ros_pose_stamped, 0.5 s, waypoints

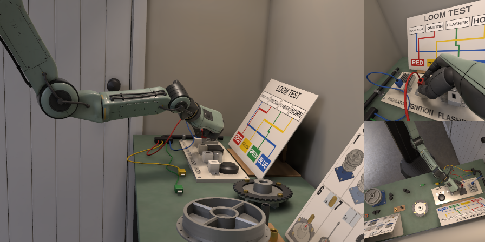R 789 34 86, 30 64 -70, 91 -42 1, 5, tips 20 39 148, 21 73 150, 8 54 76, -14 52 67. Base. Camera -59 -1164 431, 52 83 -20, 85 -52 5
pose: {position: {x: 0.7892, y: 0.0339, z: 0.0860}, orientation: {x: -0.776, y: -0.500, z: -0.325, w: 0.206}}
gripper: {position: 0.0052}
thumb: {thumb_x: 0.0199, thumb_y: 0.0390, thumb_z: 0.1483}
index: {index_x: 0.0211, index_y: 0.0727, index_z: 0.1499}
middle: {middle_x: 0.0081, middle_y: 0.0538, middle_z: 0.0757}
ring: {ring_x: -0.0135, ring_y: 0.0518, ring_z: 0.0674}
base: {forward: 0.0000, left: 0.0000, turn_left: 0.000}

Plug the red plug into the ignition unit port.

pose: {position: {x: 0.7885, y: 0.0367, z: 0.0780}, orientation: {x: -0.775, y: -0.502, z: -0.325, w: 0.204}}
gripper: {position: 0.0000}
thumb: {thumb_x: 0.0240, thumb_y: 0.0622, thumb_z: 0.1402}
index: {index_x: 0.0250, index_y: 0.0501, index_z: 0.1415}
middle: {middle_x: 0.0080, middle_y: 0.0534, middle_z: 0.0764}
ring: {ring_x: -0.0135, ring_y: 0.0510, ring_z: 0.0674}
